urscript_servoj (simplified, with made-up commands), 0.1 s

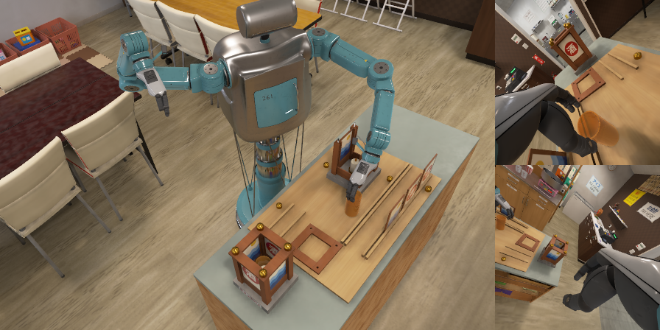R joints 78 111 -19 112 114 -100 14, 240 -470 1355, 1 0 -100, 100 0 1, 20, tips 15 22 124, 15 71 126, 7 43 74. L joints 87 27 -105 68 109 -36 -30, 576 97 948, 0 0 -100, -49 87 0, 70, tips 15 -4 125, 21 -89 126, 4 -90 126. Torso joints 382. Base. Camera 1279 -565 2101, -65 22 -73, 42 90 -10
right: servoj([1.3587, 1.9451, -0.3331, 1.9504, 1.9829, -1.7498, 0.2397])
right: rq_move(201)
right: set_thumb([0.015, 0.022, 0.124])
right: set_index([0.015, 0.071, 0.126])
right: set_middle([0.007, 0.043, 0.074])
left: servoj([1.5122, 0.4634, -1.8333, 1.1907, 1.8977, -0.6349, -0.5179])
left: rq_move(68)
left: set_thumb([0.015, -0.004, 0.125])
left: set_index([0.021, -0.089, 0.126])
left: set_middle([0.004, -0.090, 0.126])
set_torso([0.382])
set_base([0.000, 0.000, 0.0000])

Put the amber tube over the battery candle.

right: servoj([1.3575, 1.9444, -0.3322, 1.9502, 1.9825, -1.7498, 0.2401])
right: rq_move(200)
right: set_thumb([0.016, 0.022, 0.124])
right: set_index([0.016, 0.071, 0.126])
right: set_middle([0.006, 0.043, 0.073])
left: servoj([1.4934, 0.4564, -1.8335, 1.1762, 1.8902, -0.6208, -0.5173])
left: set_index([0.021, -0.089, 0.125])
set_base([0.000, 0.000, 0.0002])
